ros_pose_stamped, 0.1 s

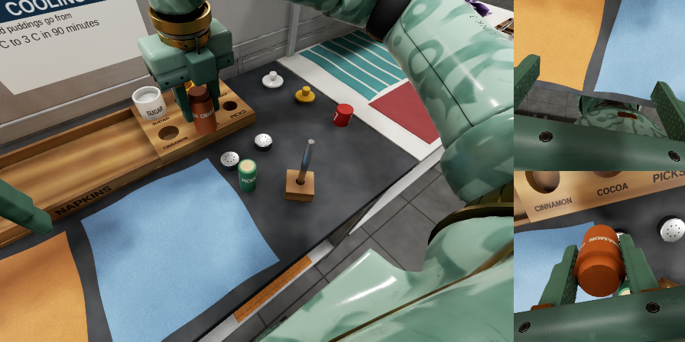R 513 -142 127, 8 0 -100, 1 -100 0, 39. L 389 138 181, 0 0 -100, 0 -100 0, 110. Base. Head -34 54. Camera 200 -41 385, 48 -33 -81, -57 -82 0
right_pose: {position: {x: 0.5135, y: -0.1419, z: 0.1271}, orientation: {x: 0.999, y: 0.006, z: 0.039, w: 0.000}}
right_gripper: {position: 0.0389}
left_pose: {position: {x: 0.3889, y: 0.1381, z: 0.1809}, orientation: {x: -1.000, y: 0.000, z: 0.000, w: 0.001}}
left_gripper: {position: 0.1100}
base: {forward: 0.0000, left: 0.0000, turn_left: 0.000}
head: {pan: -0.601, tilt: 0.949}

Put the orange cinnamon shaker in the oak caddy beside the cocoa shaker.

right_pose: {position: {x: 0.5427, y: -0.1107, z: 0.1225}, orientation: {x: 0.999, y: 0.006, z: 0.042, w: -0.002}}
right_gripper: {position: 0.0329}
left_pose: {position: {x: 0.3885, y: 0.1382, z: 0.1810}, orientation: {x: -1.000, y: 0.000, z: 0.000, w: 0.000}}
